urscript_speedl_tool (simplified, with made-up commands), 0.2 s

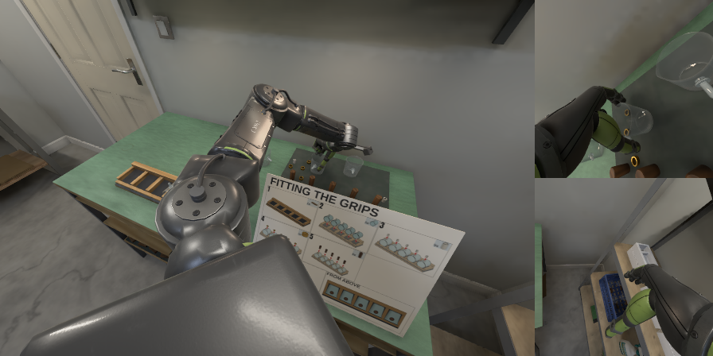R 519 110 -58, 0 100 0, 91 0 41, 96, tips 15 -12 123, 21 106 124, 4 106 125, -13 107 122, -28 104 102. L 218 544 625, -29 95 5, -16 0 -99, 82, tips 15 2 124, 24 -95 125, 6 -95 125, -10 -41 61, -22 -40 56. Base. Head 66 46. Camera 615, 0 72 69, 100 0 0

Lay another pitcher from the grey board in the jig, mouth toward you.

right: speedl(in_tool([0.000, 0.000, 0.000, 0.00, 0.00, 0.00]), a=5)
right: rq_move(0)
right: set_thumb([0.000, 0.000, 0.000])
right: set_index([0.000, 0.000, 0.000])
right: set_middle([0.000, 0.000, 0.000])
right: set_ring([0.000, 0.000, 0.000])
right: set_little([0.000, 0.000, 0.000])
left: speedl(in_tool([0.000, 0.000, 0.000, 0.00, 0.00, 0.00]), a=5)
left: rq_move(41)
left: set_thumb([0.000, 0.000, 0.000])
left: set_index([0.000, 0.000, 0.000])
left: set_middle([0.000, 0.000, 0.000])
left: set_ring([0.000, 0.002, 0.010])
left: set_little([0.002, 0.005, 0.012])
set_base([0.000, 0.000, 0.00])
set_head([0.00, 0.00])
